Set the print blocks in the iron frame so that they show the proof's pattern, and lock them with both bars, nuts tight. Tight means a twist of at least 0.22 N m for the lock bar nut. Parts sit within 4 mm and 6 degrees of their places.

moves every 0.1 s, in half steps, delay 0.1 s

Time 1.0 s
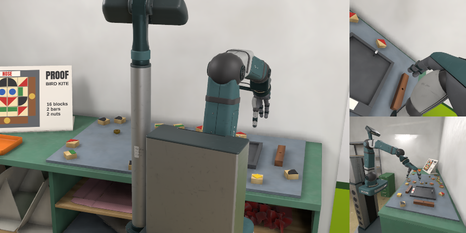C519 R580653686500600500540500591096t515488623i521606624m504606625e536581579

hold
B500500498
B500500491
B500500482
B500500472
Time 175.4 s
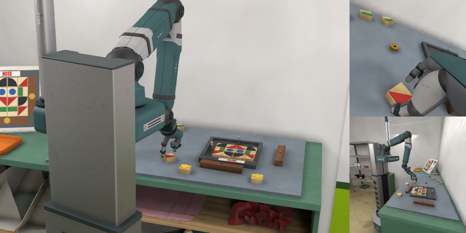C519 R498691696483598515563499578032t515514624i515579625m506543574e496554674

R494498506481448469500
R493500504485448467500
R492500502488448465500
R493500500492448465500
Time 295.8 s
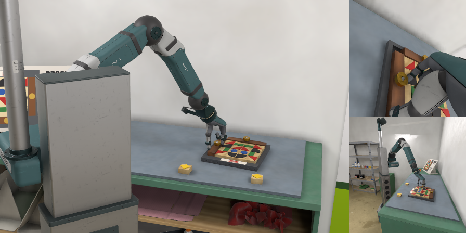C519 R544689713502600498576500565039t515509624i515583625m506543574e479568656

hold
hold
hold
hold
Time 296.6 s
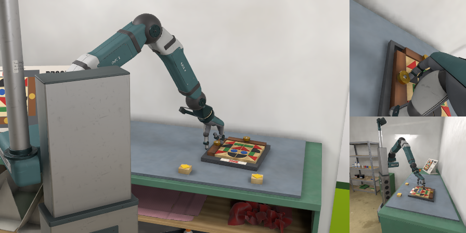C519 R541688709503600498576499565043t515509624i514592625m506543574e478567655

R493500476497500499500i502487501
R530502496496498498500i504483502
R543500532499498498500i501495500
R526502557502500503500i500501500
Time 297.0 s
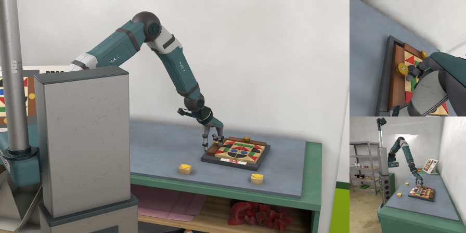C519 R542688706504600497576499565038t515509624i515582625m506543574e478565654

R507498545
R498498520i500503500
hold
R498500501500500500500
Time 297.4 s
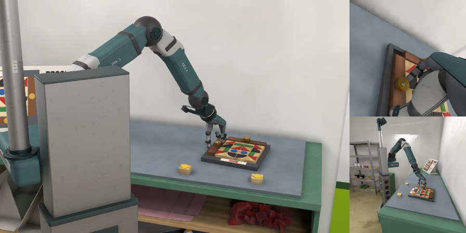C519 R544688714502600498576500565039t515509624i515584625m506543574e479569657

hold
hold
R489500481
R475500464499500498500
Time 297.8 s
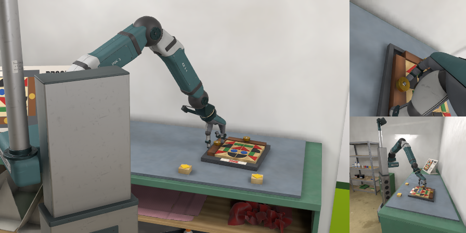C519 R544688714502600498576500565040t515509624i515584625m506543574e479569657

R461498458
R455502462i500494501
R492502475497500499500i502486502
R531502497i504484502
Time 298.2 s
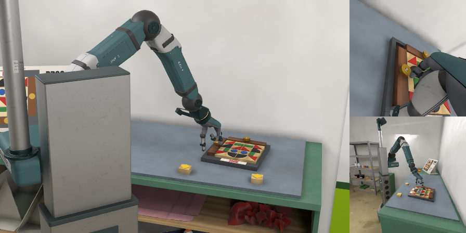C519 R537689705502600498576499565042t515509624i513590625m506543574e477564654

R546500533i501496500
R527502556502500503500i500501500
R505498546
R498498520
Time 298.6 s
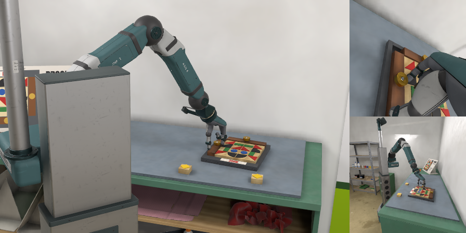C519 R544689713502600498576500565039t515509624i515583626m506543574e479568656

hold
hold
R502486508494488494500
R507472515488478488500
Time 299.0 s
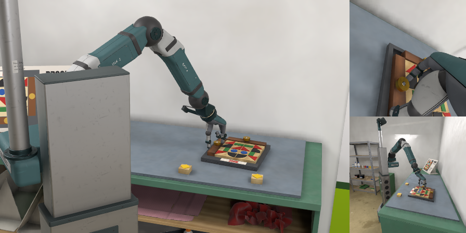C519 R544688714502600498575500566039t515509624i515584626m506543574e479569657

R509472515486472485500
R509482515489474486500
R506490510492484491500
hold
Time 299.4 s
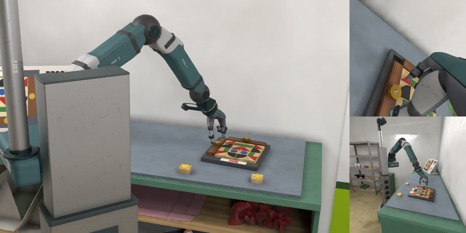C519 R546683717513599491562499578039t515509624i515584626m506543574e477568657

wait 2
Ri500502500
Rt500495500i500507500
Rt500487501i500514500
Rt500482499i500518498
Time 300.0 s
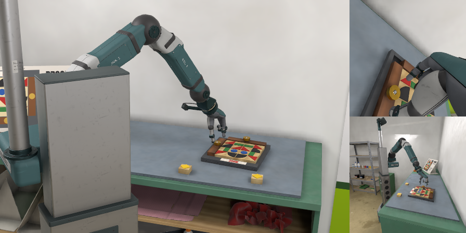C519 R546683717513599490561500579041t515508625i515586626m506543574e477568657

Rt500484498i500514498
hold
hold
hold
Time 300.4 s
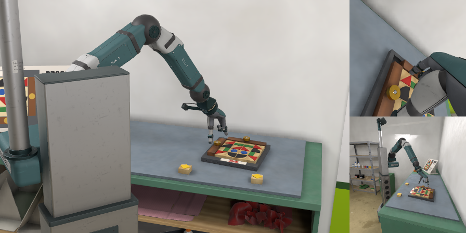C519 R546683717513599490561500579070t515489623i515605624m506543574e477568657

hold
Rt500511501i500484501
Ri500484500
Rt500513500i500486496
Rt500510496i500492491
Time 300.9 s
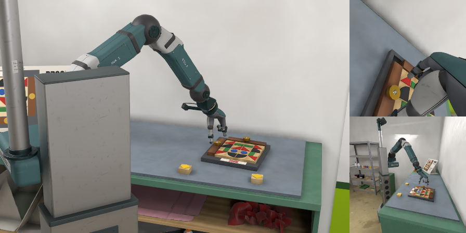C519 R546683717513599490561500579054t515498624i515590625m506543574e477568657

Rt500511489
Rt500505494i500496493
Rt500502495
Rt500502499i500499500
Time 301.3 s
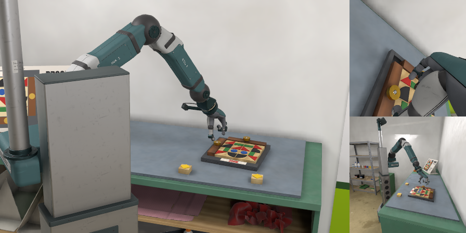C519 R546683717513599490561500579039t515509617i515582615m506543574e477568657

R498506501t500506497i500497500m500500498
R498518501t501509491i502490493m500501500
R498528501t502510491
R500530500t500498500i500503500m500500501
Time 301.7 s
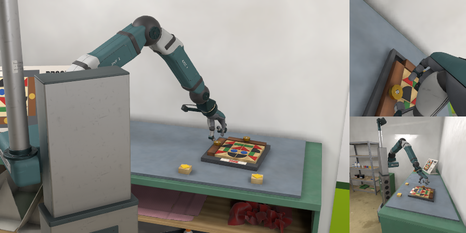C519 R546686717513599490561500579028t516517611i516575611m506544574e478569658

R500522500t500503497i500499498m500500498
R500510500t500500498i500497498m500499500
Rt500504496i501492496m500500499
Rt500503498i501494498m500500497
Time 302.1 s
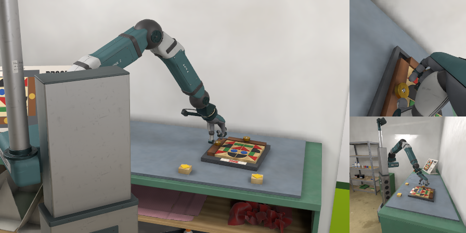C519 R546689717513599490561500579024t516519607i517572608m506543573e479572659

Rt500504499m500500497
Rt500499500i500502501m500500502
Rt501500500i499504501
R499508498
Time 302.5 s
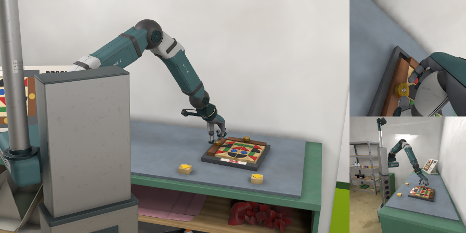C519 R546689717513599490561500579020t516521606i517569607m506543572e479572659

R501522497
R501524497t500504500i500495500
Rt500504500
R499502498t500504500
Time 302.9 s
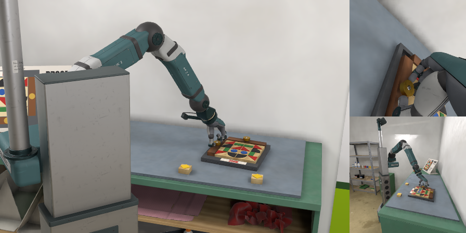C519 R546693717513599490561500579018t517523606i517569607m506544574e480574659

Rt500503500i500495500
Ri500500501
Rt500498500i500499500
Rt500504499i501493497m500500498
Rt501512496i503486493m500500497
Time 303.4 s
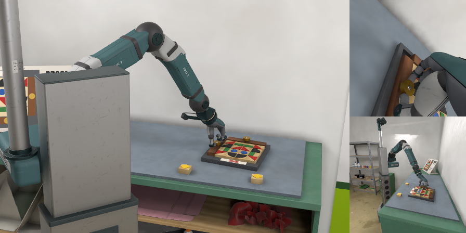C519 R546693716513599490561500579015t517526606i517567608m506544574e480574659

Rt502517493i504482490m500500497
Rm500500497
Rt502517493i502482491m500500497
Rm500500497
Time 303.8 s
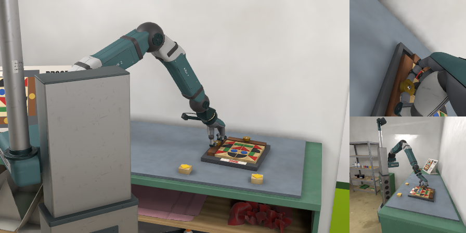C519 R546693716513599490562500579010t517529605i521564607m506544570e480574659

R498500501502504503500t502516493m500500497
R498500501504512507500m500500497
R500500500509518511500
R499500498513524513500t503516492m500500497
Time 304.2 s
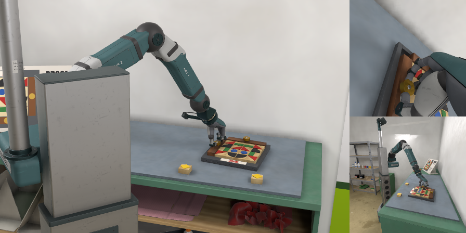C519 R546693716509599492566500575009t516529606i523564607m506544567e480574659

R499500498516528514500
R500500500516530514500t505513494i498485493m500500497
R500500500517530513500i497485493m500501498
R502500499517530513500t506514493i498483491
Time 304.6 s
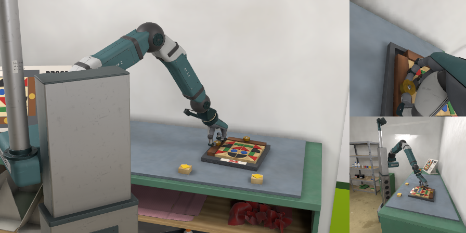C519 R545693717499600502579500561009t514530606i522564608m506544563e481574659

R501502497519530512500t507516492i501482490
R502502496521530511500
R502502496521530511500
R501502495521530511500
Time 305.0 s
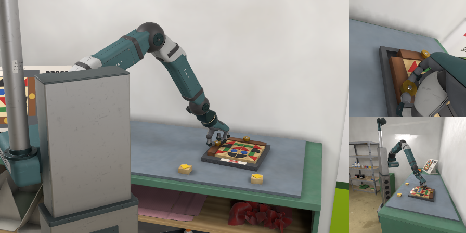C519 R545693718493598517590499543010t515529606i518565608m506545563e481574658

R501502495521530508500
R501500495523528507500
R501500495525528506500
R501502495526528505500
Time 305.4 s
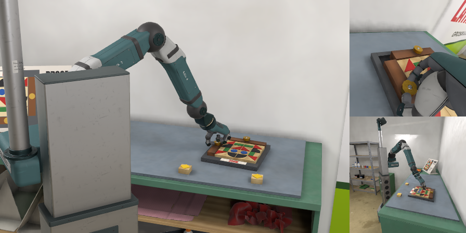C519 R545693718492594534597499524010t514530605i518565608m506545563e481574658

R503502493526528505500
R500500488528526504500
R500500488530524503500
R500500488532524502500
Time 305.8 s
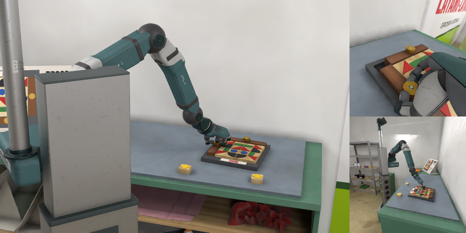C519 R545693720497585552600499506009t519531605i519564608m506545563e481575658

R500500488531522500500
R499502487532520499500
R499502487532518499500
R499504487529516498500
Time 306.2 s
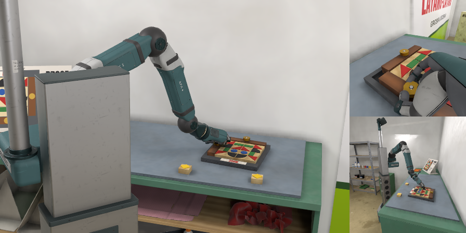C519 R545692720506572570600499493009t519530606i518564609m506545562e483578659

R499504487523512500500t501508497i501491495
R499504487514508501500t501500500i500500499m500500501
Rt500498500i500502499
Rt500496499i500503498
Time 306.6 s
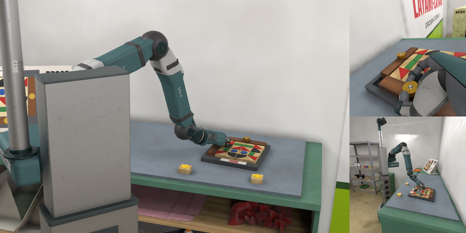C519 R545692720511562578599500486011t519530606i518567610m506546562e484581660

Rt498492500i499507498m500499503
Rt497491501i498507498m500498507
Rt498495500i498504499m500498507
Rt499499500i499500500m500499507
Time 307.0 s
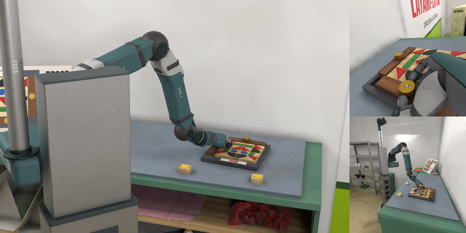C519 R546693719511561578599500485023t517521607i517573608m506544567e484582659

Rm500500505
Rt500501500i500499500m500500504
Rt500501500
hold
hold
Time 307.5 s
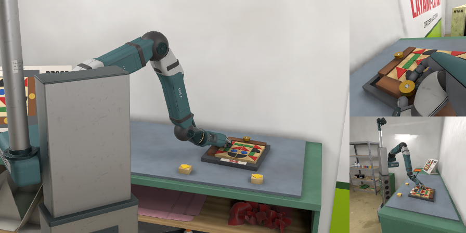C519 R545693719511561578599500485022t517521606i517572608m506543574e484582659

R504476502495498499500
R512454504488494496500
R529458513474486492500
R545480520458478488500
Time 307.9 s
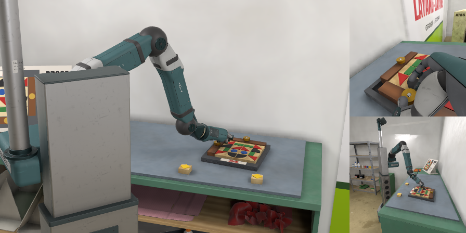C519 R547687719510566575599497489021t517521606i517572608m506543574e483578658

R554494523449470486500
R556496522449466486500
R553496521451464488500
R553498521451464488500
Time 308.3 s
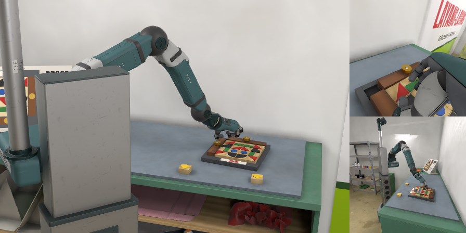C519 R558686723504587549598488513021t517522606i517572608m506543574e483577657

R554500523453462489500
R554500523454460490500
R553500521457458491500
R550502521460460492500
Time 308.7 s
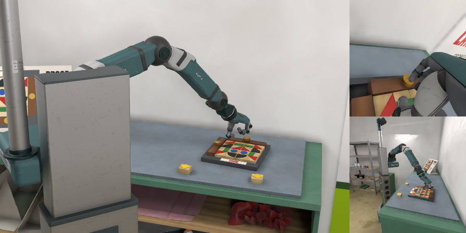C519 R569687727501598518590491544021t517522606i517572608m506543574e486585659

R542502519466464495500
R532500513476472496500
R516498507486484497500
hold
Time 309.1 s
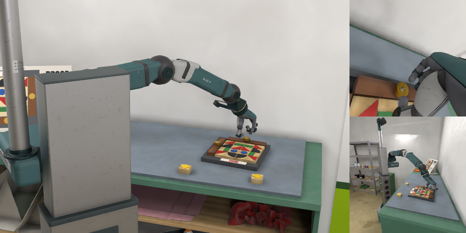C519 R577688730503600497577500564021t517522606i517572608m506543574e489602660

R501498502
hold
hold
R500500500
R500502500
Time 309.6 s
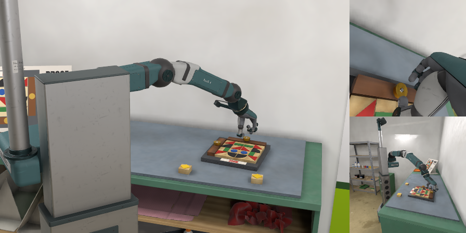C519 R577687730503600496576500565021t517522606i517572608m506543574e489604661

R500512500
R502522499
R502528499
R501526502
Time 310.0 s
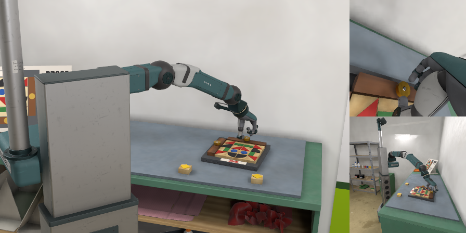C519 R577691730503600496576500565021t517522606i517572608m506543574e489607661

R501516502
R500506500
hold
Rt501505500i501495500
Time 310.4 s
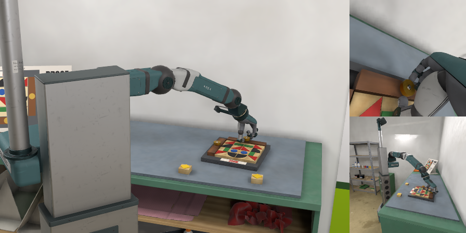C519 R577693730503600496576500565021t517522606i517572608m506543574e489611661

hold
Rt500504500i500495500
Rt500502500i500495500
Ri500500499
Rt500499500i500499500
